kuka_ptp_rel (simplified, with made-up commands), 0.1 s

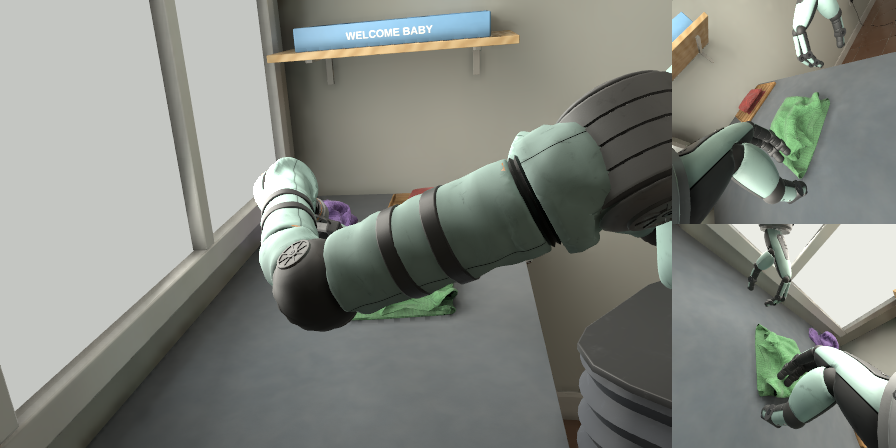R joints 42 16 -44 118 55 -129 100, 434 -11 899, 2 0 -100, 99 14 2, 37, tips 12 15 104, 18 64 105, 3 64 106. L joints 56 43 -38 78 108 -80 -18, 568 152 893, 1 -2 -100, -32 95 -2, 37, tips 13 -15 105, 18 -64 105, 3 -64 105. Torso joints 251. Base. Camera -151 699 1290, 75 -57 -32, -63 -77 -9

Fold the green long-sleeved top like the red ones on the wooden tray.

R: PTP_REL {A1 0.24, A2 -2.03, A3 0.58, A4 -2.35, A5 -1.10, A6 -2.14, A7 2.44}
L: PTP_REL {A1 0.22, A2 -0.74, A3 -0.18, A4 -0.66, A5 -1.13, A6 0.97, A7 0.47}
L: GRIP(37.1)
